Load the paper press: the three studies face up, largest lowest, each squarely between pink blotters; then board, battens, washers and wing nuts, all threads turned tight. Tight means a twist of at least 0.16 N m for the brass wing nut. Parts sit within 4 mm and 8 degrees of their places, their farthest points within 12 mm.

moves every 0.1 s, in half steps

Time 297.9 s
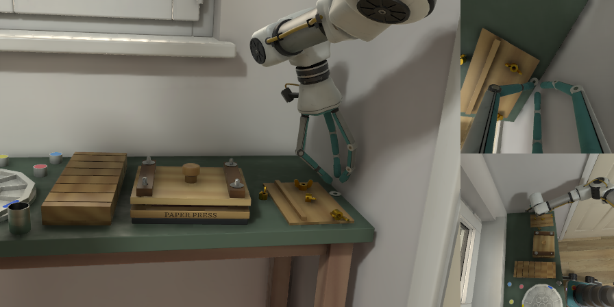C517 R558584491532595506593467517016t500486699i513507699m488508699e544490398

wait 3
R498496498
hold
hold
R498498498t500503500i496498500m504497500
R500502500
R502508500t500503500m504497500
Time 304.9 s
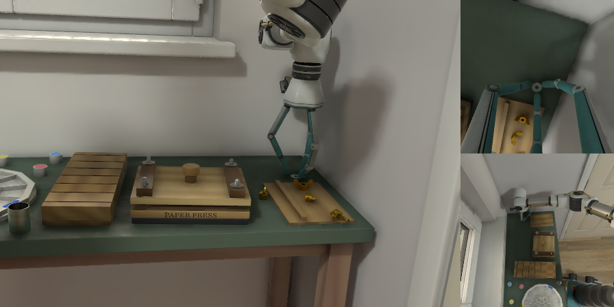C517 R542591514500600500600500492024t500481699i516509699m484509699e524498425

hold
hold
hold
Rt500505500i496498500m504498500
hold
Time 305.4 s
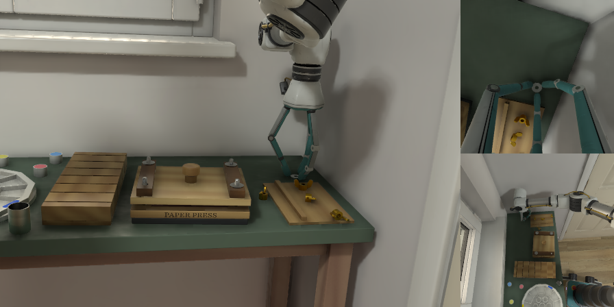C517 R542591514500600500600500492020t500484699i515509699m486508699e524498425

Rt500505500i496498500
Rt500505500i496498500m504498500
Rt500505500i496498500m504498500
Rt500505500i496498500m504497500
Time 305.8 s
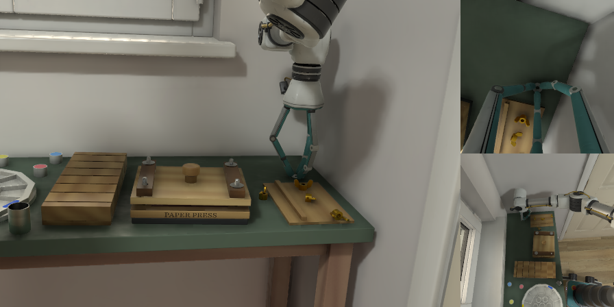C517 R542591514500600500600500492012t500489699i511507699m489507700e524498425

Rt500505500i496497500m504497500
Rt500502499i497498499m503498499
Rt500506498i493495497m508495497
Rt500506497
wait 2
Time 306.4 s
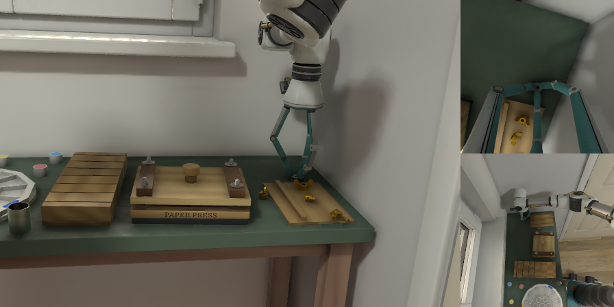C517 R542591514500600500600500492010t500490700i511506700m489506700e524498425

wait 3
R496498498
R496496498
R498494498
R498490498
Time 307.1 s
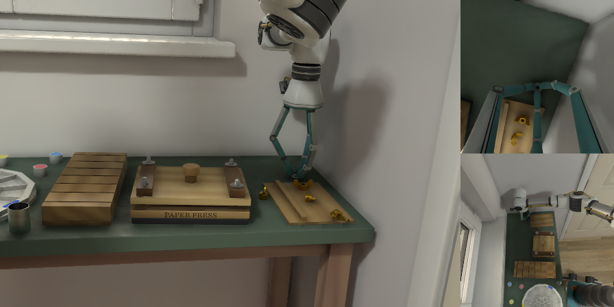C517 R542591514500600500600500492010t500490699i511506700m490506700e524498425

R498482496
R491466491500496500500
R483446485500490500500
R470422474500480500500
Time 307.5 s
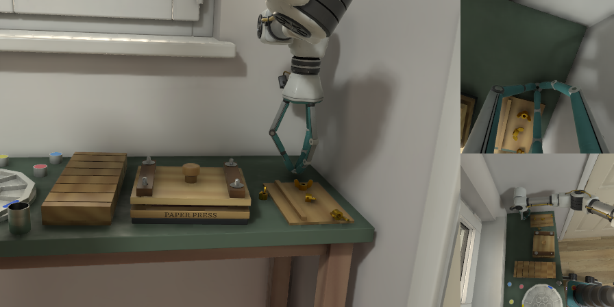C517 R541586513500600500600500495010t500490699i511506700m489506700e527497423

R457404463500470500500
R445398454500460500500
R436406445500450500500e552464450
R424428436498434500500
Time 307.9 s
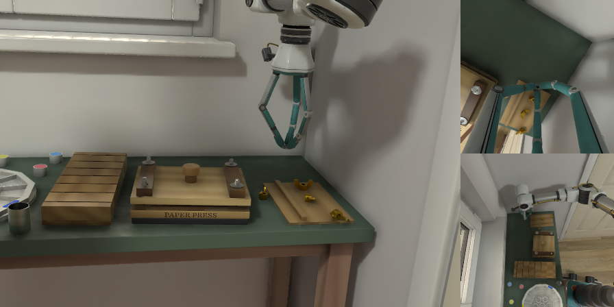C517 R534572508501600501599499512010t500490699i511506700m489506700e536492413

R413454427498420500500
R406476421498412500500
R402488419498408502500
R400496416498406502500
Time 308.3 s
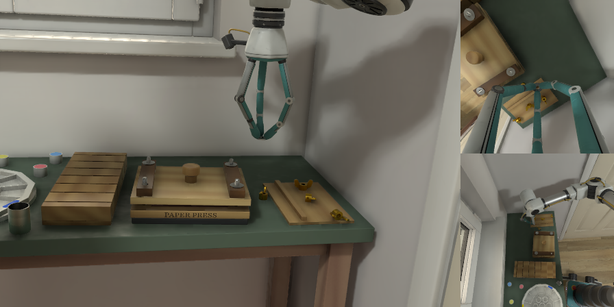C517 R518565494501600501579499561010t500490699i511506700m489506700e542488405

R400498416498406502500
R400498416498404500500
R402498417498404500500
R400498418498402500500
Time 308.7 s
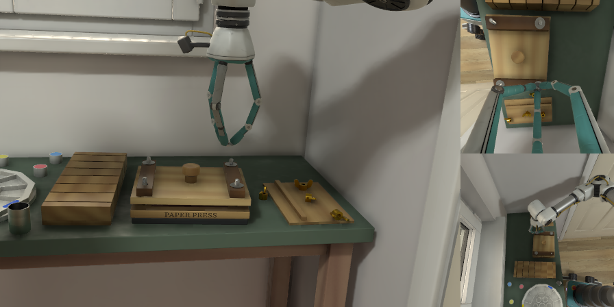C517 R501565480501600501533499594010t500490699i511506700m489506700e545487399

R402500419498402502500e507492488
R402500419498404502500
R404504419498410500500
R407510423500422500500
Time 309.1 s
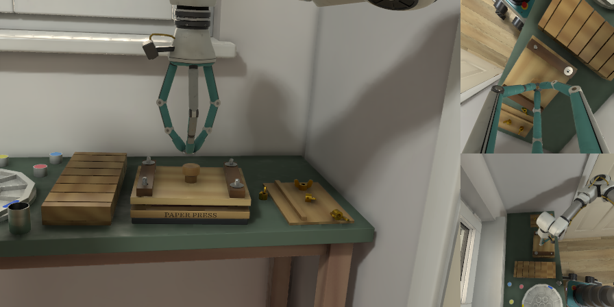C517 R486565467501600500483500599010t500490699i511506700m489506700e545487398

R417516432500438500500
R436516445498456502500
R453514462498472502500
R473506480498484502500
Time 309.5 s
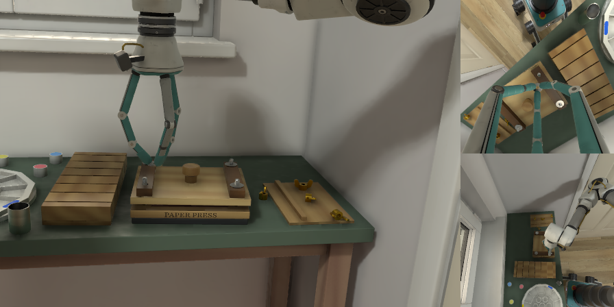C517 R473568456501600500449500586010t500490699i511506700m489506700e543491399

hold
R496498496500498500500
hold
hold
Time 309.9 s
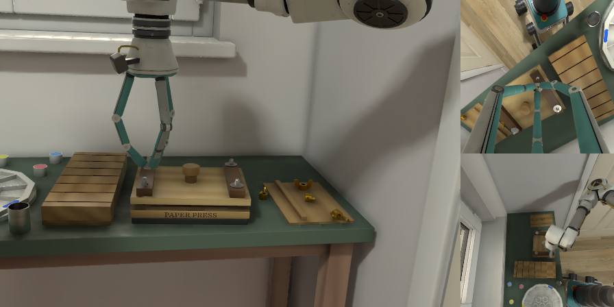C517 R471569455500600500445500584010t500490699i511506700m489506700e543492399

hold
R495502492
R491506485
R487510481
R488512479
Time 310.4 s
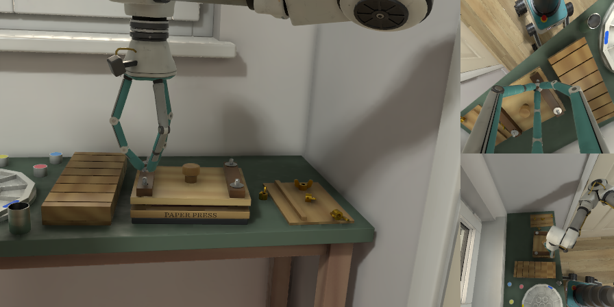C517 R470570453500600500445500584010t500490699i511506700m489506700e543492398

R489514485
R493514491
R496516498
R498516498
